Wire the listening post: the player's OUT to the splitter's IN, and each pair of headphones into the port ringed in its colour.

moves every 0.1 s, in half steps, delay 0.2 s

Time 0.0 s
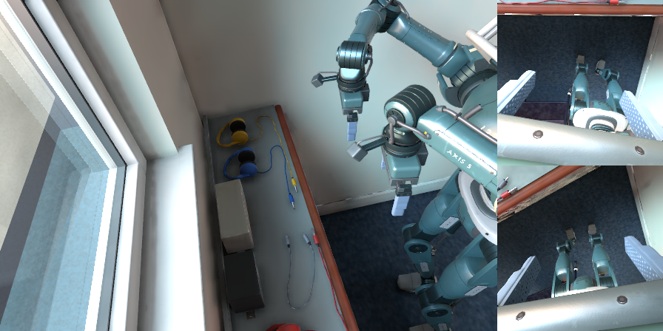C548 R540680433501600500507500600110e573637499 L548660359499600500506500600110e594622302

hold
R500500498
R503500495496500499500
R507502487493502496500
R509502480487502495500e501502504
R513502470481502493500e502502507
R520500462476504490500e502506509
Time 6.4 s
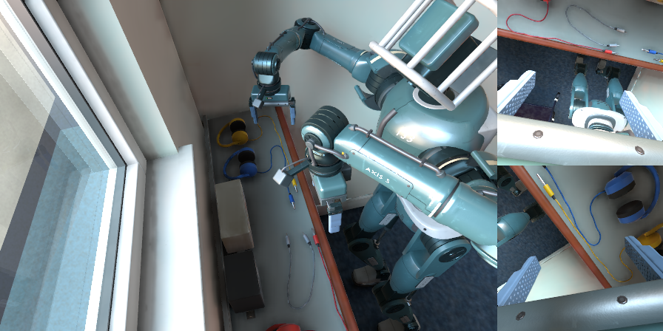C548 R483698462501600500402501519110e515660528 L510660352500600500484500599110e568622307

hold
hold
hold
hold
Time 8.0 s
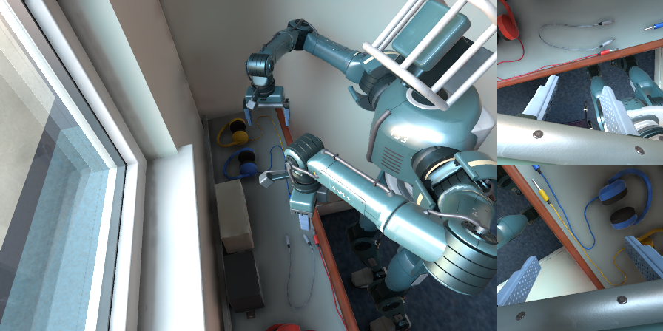C548 R483697462500600500402500519110e515660528 L503688364500600500543500590046e550632307

L473598543502562500500e439540524
L473596543502562500500e440542527
L474596541501562502500e441546531
L476594541501562502500e444550534
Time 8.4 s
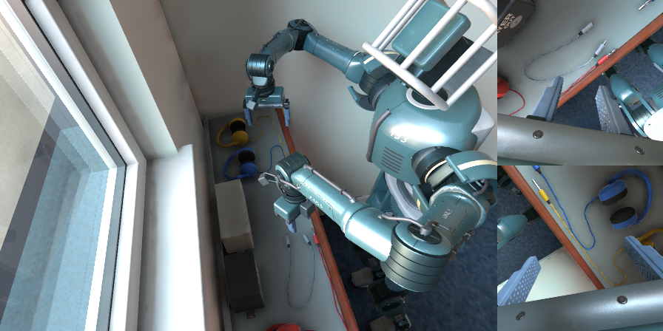C548 R483697462500600500402500519110e515660528 L497709373501600500580499560044e536641313

L477586536500556502500e453546532
L480574530500546500500e462540530
L487550521502532500500
L491530512501520502500
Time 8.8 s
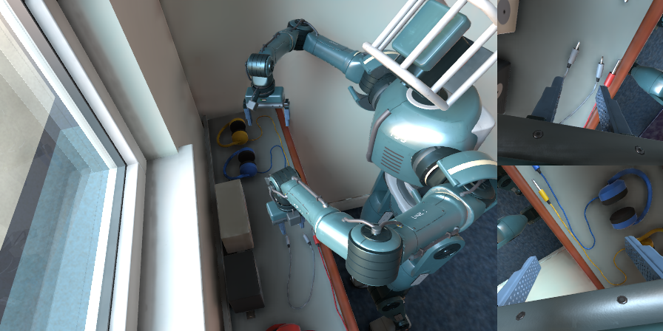C548 R483697462500600500402500519110e515660528 L491731383500600500599500515044e525651321

L497512505500508502500
hold
L500500500
hold
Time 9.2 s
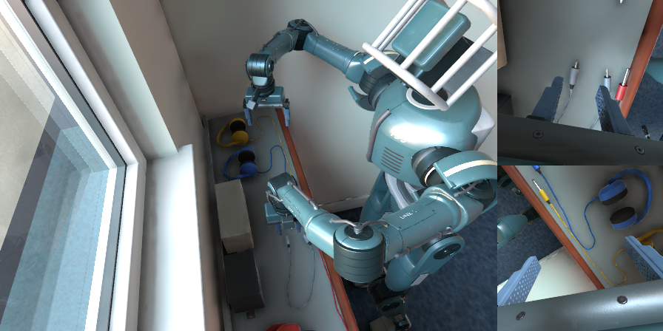C548 R484697462500600500402500519110e515660528 L490735384500600500600500506044e523653323

L500500500500500500479
L498504500
L497508497
L495518495
L494526492500498500500
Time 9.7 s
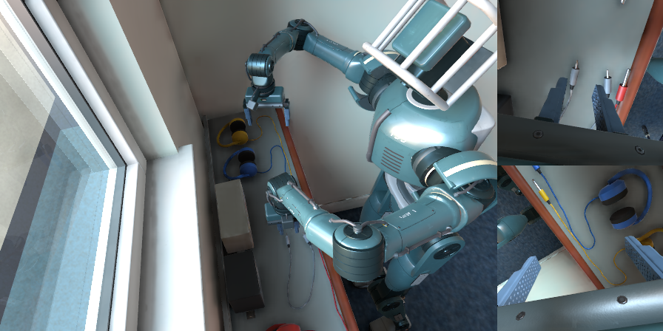C548 R484697462500600500402500519110e515660528 L490737384500600500600500506023e523654323

L494536492
L493540494
L495538497
L498532500
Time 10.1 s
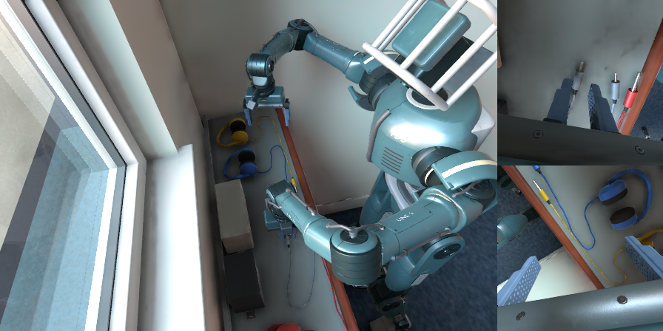C548 R484697462500600500402500519110e515660528 L488743383500600500600500507023e521659323

L500522500
L500512498
hold
hold
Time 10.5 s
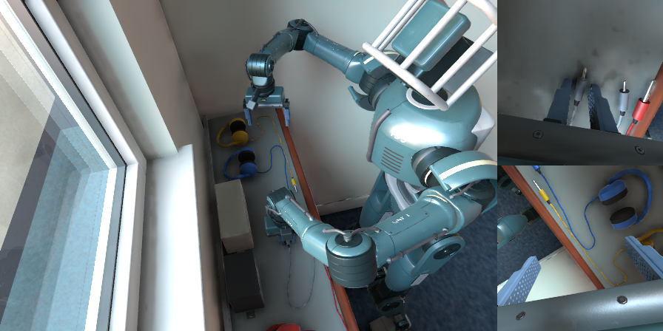C548 R484697462500600500402500519110e515660528 L488748382500600500600500507022e521661323

hold
L500504500500498500477
hold
L500504498500500498500
hold
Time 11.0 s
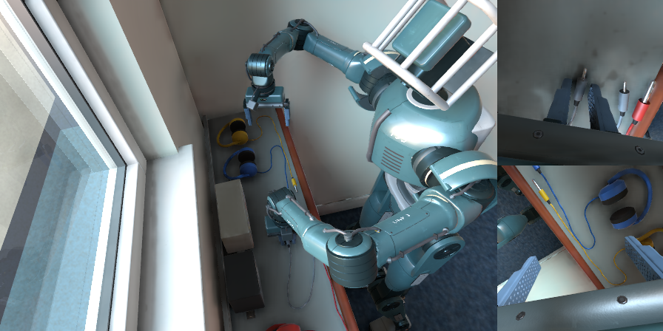C548 R484697462500600500402500519110e515660528 L488748382499600500600501508014e521661323

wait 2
L502500499
L501490494e505486495
L499474487500490500500
L498460483500474500500
